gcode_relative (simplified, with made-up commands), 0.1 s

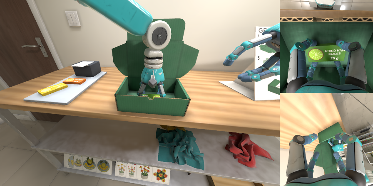R 470 -193 154, 11 59 -80, -29 79 54, 64, tips 0 -39 123, 38 0 123, 0 38 123, -38 0 123. L 481 40 19, 0 0 -100, -77 64 0, 72, tips 0 42 123, 41 0 123, 0 -44 123, -43 0 123. Base. Head 12 32. Camera 164 18 235, 83 18 -53, 21 -98 0

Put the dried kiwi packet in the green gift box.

T1 G91 G1 X0.0 Y0.0 Z0.0 A0.0 B0.0 C0.0 S64.0
T2 G91 G1 X0.0 Y0.0 Z0.0 A0.0 B0.0 C0.0 S72.0
T2 M100 (thumb) 0.0 9.1 1.0
T2 M100 (index) 12.1 -2.0 2.0
T2 M100 (middle) 1.0 -13.0 2.0
T2 M100 (ring) -14.1 -2.0 2.0
